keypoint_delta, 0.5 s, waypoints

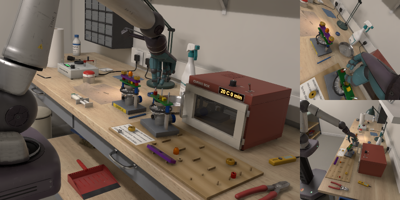R 47 283 1080, 1 100 2, 41 -2 91, 22, tips 15 28 124, 23 66 126, 7 66 125, -10 41 64, -22 40 58. Base. Camera 456, 2 31 95, 100 -7 0

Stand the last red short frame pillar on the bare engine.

R617476326511499494487500501t500499500i500500500m500500500r500499502l500499502
